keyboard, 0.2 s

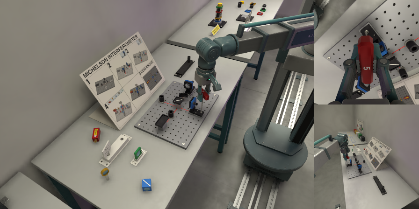R 159 672 756, 0 100 0, -93 0 -36, 15. Base. Camera 800, -4 68 73, 100 6 0

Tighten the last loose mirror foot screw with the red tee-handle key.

> e12 x15
